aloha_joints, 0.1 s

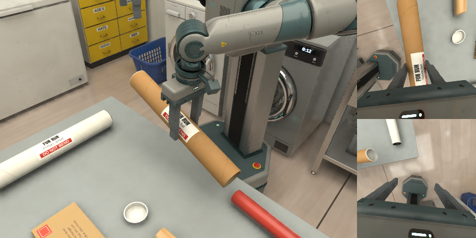R joints 109 7 -67 86 -71 115 -93, 520 42 322, 0 0 -100, 0 -100 0, 128. L joints -34 119 30 101 116 -76 -53, 541 475 130, 2 -9 -100, 97 23 0, 59. Torso joints 620. Camera 823 992 636, -36 -69 -63, -89 45 0
[-0.592, 2.076, 0.527, 1.769, 2.028, -1.319, -0.921, 0.46, 1.909, 0.116, -1.172, 1.494, -1.237, 2.011, -1.620, 1.00, 0.620]

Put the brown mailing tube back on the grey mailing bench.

[-0.676, 2.171, 0.509, 1.699, 1.946, -1.317, -0.999, 0.38, 1.910, 0.113, -1.172, 1.491, -1.238, 2.011, -1.620, 1.00, 0.620]
